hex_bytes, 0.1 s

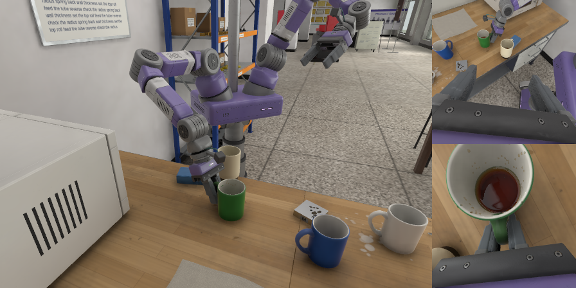R 1 491 632, 31 91 -27, -65 0 -76, 18. L 335 138 905, -69 63 -36, -40 8 91, 94. Camera 522, 0 44 90, 100 0 0

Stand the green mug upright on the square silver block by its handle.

7F98037F7800800800FF2800800800800800800000
